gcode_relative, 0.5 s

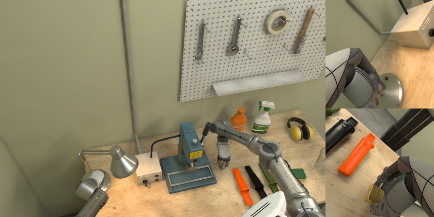R 673 -174 58, 2 13 -99, -99 14 0, 34, tips 14 24 134, 26 75 136, 7 75 135, -12 46 60. L 648 511 140, 16 6 -99, -89 45 -11, 0, tips 22 -48 87, 19 -50 134, 7 -47 80, -11 -43 71. Camera -194 399 1560, 66 -17 -73, -24 -97 1

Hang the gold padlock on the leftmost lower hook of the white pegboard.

T1 G91 G1 X7.6 Y27.0 Z87.6 A14.3 B-5.9 C-12.0 S19.2
T1 M100 (thumb) 0.0 -1.9 0.0
T1 M100 (index) 0.4 1.0 0.0
T2 G91 G1 X-0.1 Y-0.1 Z0.1
